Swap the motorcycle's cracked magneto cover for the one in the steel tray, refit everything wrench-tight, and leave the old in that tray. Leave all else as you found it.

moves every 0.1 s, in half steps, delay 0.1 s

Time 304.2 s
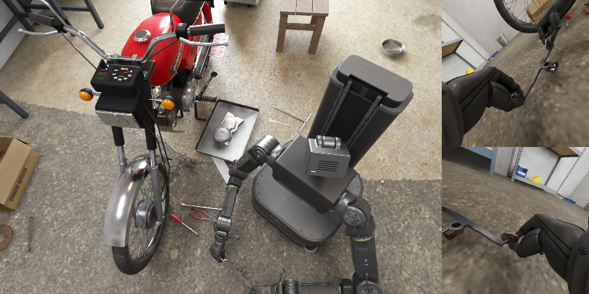C562 R474879287518591463436482425000t513536602i514546604m506538553r491536547l482535543e500843394 L515875252470595502595529514005t512471605i520454605m505452605r492464547l482465543e621818256

R502522501e501500498 L500524500
Re501500498
hold
hold
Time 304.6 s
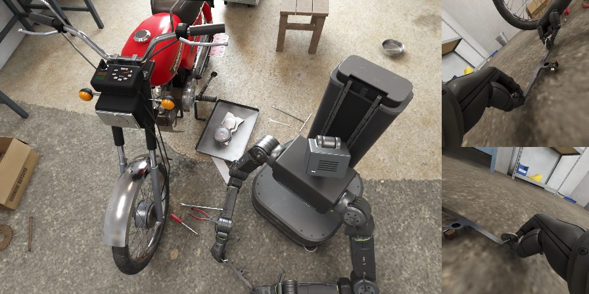C562 R474884288518591463436482425000t513536602i514546604m506538553r491536547l482535543e500843393 L515880252470595502594529514005t512471605i520454605m505452605r492464547l482465543e620820257

hold
hold
Ri513452449
R501498498
hold
hold
L502498501
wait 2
L500498500
Ri513452449
R500500500 L500502500
R500504500 L500504500
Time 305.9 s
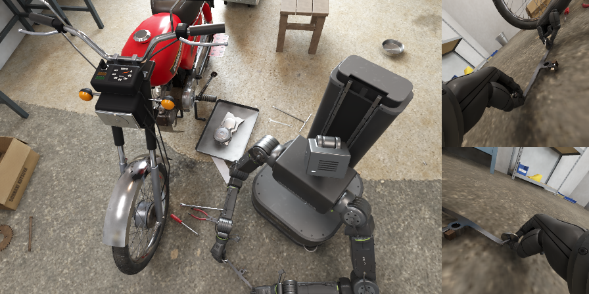C562 R474884287518591463436483425000t513536602i514546604m506538553r491536547l482535543e500843393 L515881252470595502595529514005t512471605i520455605m505452605r492464547l482465543e620820257

R500508500e492498501 L500508500
R500508500e489496501 L500508500
R500508500e492496501 L499508502
R500506500e496498499 L499506502
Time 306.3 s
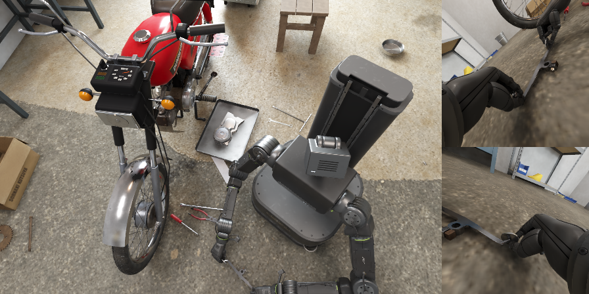C562 R475886287518591463436483425000t513536602i514546604m506538553r491536547l482535543e500842393 L515882252470595502595529514005t512471605i520454605m505452605r492464547l482465543e619821257

R500508500e498500499 L499506502
R500498500t503531479i513452449 L500498500
hold
hold
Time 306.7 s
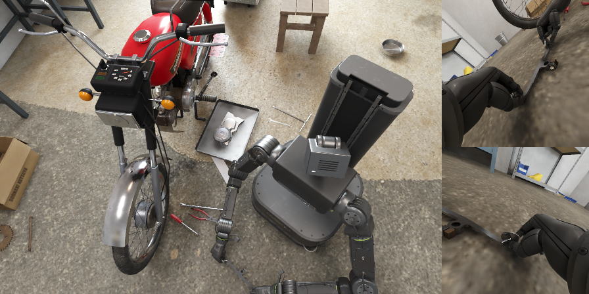C562 R474886287518591463436483425000t513537602i514546605m506538553r491536547l482535543e499842393 L515883252470595502595529514005t512471604i520454605m505452605r492464547l482465543e619821257

L500496500
hold
hold
R501498498t502526485i511456462 L500498500t500484495i498508497m500509495
Rt500511496i505475488 Lt500494498i499503499m500504498
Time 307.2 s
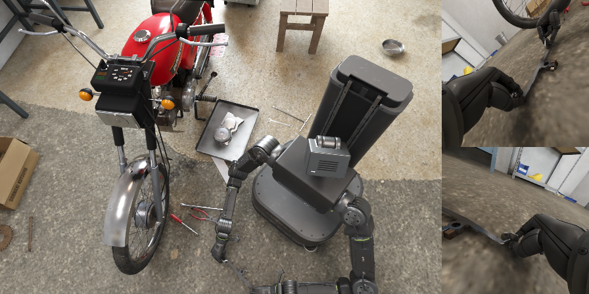C562 R474886287518591463436483425000t513537602i514546605m506538553r491536547l482535543e499842393 L515882252470595502595529514005t512471605i520454605m505452605r492464547l482465543e619821257

Rt500499500i500501500 Lt500501500i500499500m500499500
Li500499500
Rt500501499i500504500 L502500501t500501500i500498500m500498500
Rt500499499i500502499 Lt500502500i500498500m500498500
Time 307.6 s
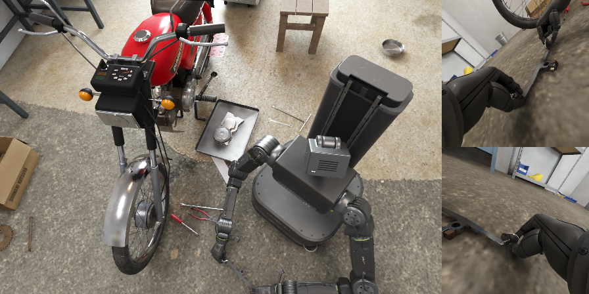C562 R475886287518591463436483425000t513534603i514548605m506538553r491536547l482535543e499842393 L515882252470595502595529514008t512473605i520453606m505450605r492464547l482465543e619821257

Rt500494500i500505500m500500501r500500501l500500501 Lt500505500i500494500m500495500r500500501l500500501
Rt499487501i499510500m500498503r500498503 Lt501510500i500488500m500489500r500501503l500501503
Rt499488502m500499503r500499503l500498504 Lt501508500i500489500r500503504
Rm500499506r500499505l500499503 Lr500502505l501502504
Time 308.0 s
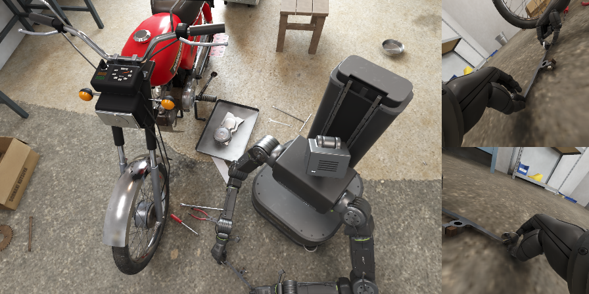C562 R475886287518591463436483425008t513526603i513556605m506537555r491535549l481535544e499842393 L515882252470595502595529514023t512479605i520444606m505442605r492465549l482466545e619821257

Ri500501500m500500505r500499504l501498503 Lt500501500m500499500r500501503l500500503
Rm500500505r500500503l501499503 Lr500500502
Rm500500503r500500502 Lr500500502l500500501
Rr500500502 Ll500500501
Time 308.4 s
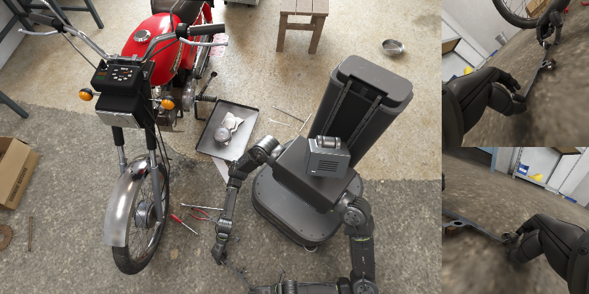C562 R475886287518591463436483425014t512521604i513559605m506536561r491534554l482532549e499842393 L515882252470595502595529514030t513482605i520440606m505439605r492466553l481466548e619821257

Rl500500501 Lr500500502
Ll500500501
Lr500500502
Lr500500501l501501501
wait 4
R499498502
hold
hold
hold
R499492504 L503490500
R496480507 L506480500
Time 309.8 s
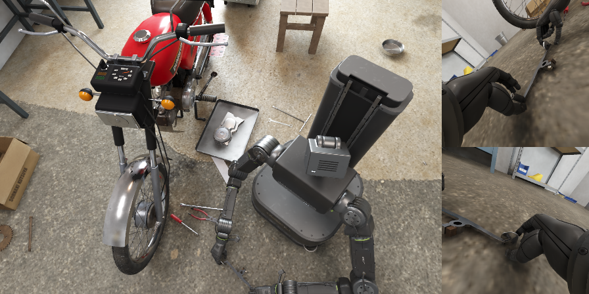C562 R474886287518591463436483425014t512521604i513559605m506536562r492534555l482532550e499842393 L515882252470595502595529514030t513482605i520440606m505439605r492467555l482467550e619821257

R495462512 L508462499
R495444512 L511444499
R498420506 L506418500
R501398498 L500398500
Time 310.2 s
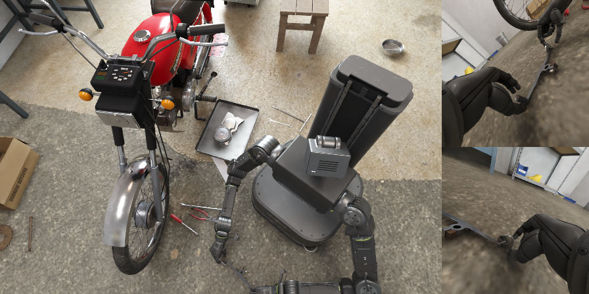C562 R474881289518591463436483425014t512521604i513559605m506536562r492534555l482532550e498841395 L516877252470595502595529514030t513482605i520440606m505439605r492467555l482467550e622819256

R504382493 L494384500
R505380491 L493380502
R504396493 L493396502
R502418494 L496420502
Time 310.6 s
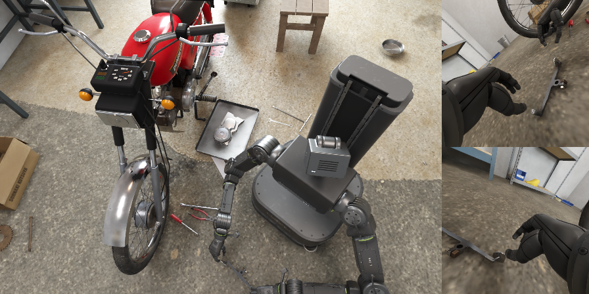C562 R474863288518591463436483425014t512521604i513559605m506536562r492534555l482532550e494839395 L516859252470595502594529514030t513482605i520440606m505439605r492467555l482467550e624812252

R503452497500500500500 L497452500
R501476498
hold
hold
